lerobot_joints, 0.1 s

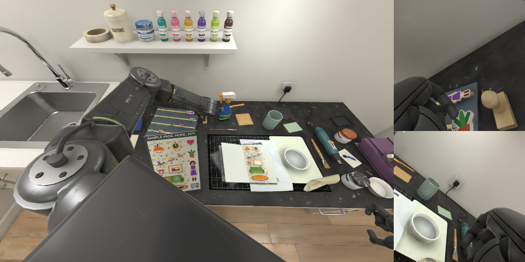R joints -50 52 41 130 70 -40 -10, 378 -378 235, 28 9 -96, 91 28 30, 22, tips 14 15 90, 14 63 92, 6 37 62, -8 34 55, -18 33 50. L joints 80 37 -118 80 47 -67 118, 583 291 96, 0 0 -100, -61 -79 0, 14, tips 14 -20 91, 14 -56 91, 5 -37 53, -8 -35 48, -18 -34 43. Torso joints 799. Base. Head 31 54. Camera 115 40 699, 49 30 -81, 52 -85 0
{"right_j1.pos": -50.1, "right_j2.pos": 51.9, "right_j3.pos": 41.0, "right_j4.pos": 129.6, "right_j5.pos": 70.1, "right_j6.pos": -39.5, "right_j7.pos": -9.5, "right_grip.pos": 27, "right_thumb_x.pos": 13.7, "right_thumb_y.pos": 15.4, "right_thumb_z.pos": 90.3, "right_index_x.pos": 13.6, "right_index_y.pos": 63.5, "right_index_z.pos": 91.7, "right_middle_x.pos": 5.6, "right_middle_y.pos": 36.6, "right_middle_z.pos": 61.9, "right_ring_x.pos": -8.3, "right_ring_y.pos": 33.8, "right_ring_z.pos": 55.3, "right_little_x.pos": -17.9, "right_little_y.pos": 32.6, "right_little_z.pos": 49.8, "left_j1.pos": 80.3, "left_j2.pos": 36.5, "left_j3.pos": -118.4, "left_j4.pos": 79.8, "left_j5.pos": 47.3, "left_j6.pos": -67.2, "left_j7.pos": 118.3, "left_grip.pos": 17, "left_thumb_x.pos": 14.2, "left_thumb_y.pos": -20.3, "left_thumb_z.pos": 90.9, "left_index_x.pos": 14.3, "left_index_y.pos": -56.5, "left_index_z.pos": 91.1, "left_middle_x.pos": 5.3, "left_middle_y.pos": -36.8, "left_middle_z.pos": 53.3, "left_ring_x.pos": -8.3, "left_ring_y.pos": -34.6, "left_ring_z.pos": 47.5, "left_little_x.pos": -18.0, "left_little_y.pos": -34.3, "left_little_z.pos": 43.3, "t1.pos": 799.2, "forward.pos": 0.0, "left.pos": 0.0, "turn_left.pos": 0.0, "pan.pos": 31.5, "tilt.pos": 54.4}

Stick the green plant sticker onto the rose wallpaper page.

{"right_j1.pos": -50.2, "right_j2.pos": 51.9, "right_j3.pos": 41.0, "right_j4.pos": 129.5, "right_j5.pos": 70.3, "right_j6.pos": -39.5, "right_j7.pos": -9.7, "right_grip.pos": 28, "right_thumb_x.pos": 13.7, "right_thumb_y.pos": 15.2, "right_thumb_z.pos": 90.3, "right_index_x.pos": 13.7, "right_index_y.pos": 63.1, "right_index_z.pos": 91.8, "right_middle_x.pos": 5.6, "right_middle_y.pos": 36.6, "right_middle_z.pos": 62.0, "right_ring_x.pos": -8.3, "right_ring_y.pos": 33.9, "right_ring_z.pos": 55.2, "right_little_x.pos": -17.8, "right_little_y.pos": 32.6, "right_little_z.pos": 49.8, "left_j1.pos": 80.3, "left_j2.pos": 36.5, "left_j3.pos": -118.4, "left_j4.pos": 79.7, "left_j5.pos": 47.3, "left_j6.pos": -67.3, "left_j7.pos": 118.3, "left_grip.pos": 0, "left_thumb_x.pos": 14.6, "left_thumb_y.pos": -26.0, "left_thumb_z.pos": 88.3, "left_index_x.pos": 15.4, "left_index_y.pos": -49.7, "left_index_z.pos": 88.8, "left_middle_x.pos": 5.3, "left_middle_y.pos": -36.8, "left_middle_z.pos": 53.2, "left_ring_x.pos": -8.4, "left_ring_y.pos": -34.7, "left_ring_z.pos": 47.2, "left_little_x.pos": -17.7, "left_little_y.pos": -34.3, "left_little_z.pos": 43.3, "t1.pos": 799.3, "forward.pos": -1.0, "left.pos": -49.2, "turn_left.pos": -1.0, "pan.pos": 31.4, "tilt.pos": 54.4}
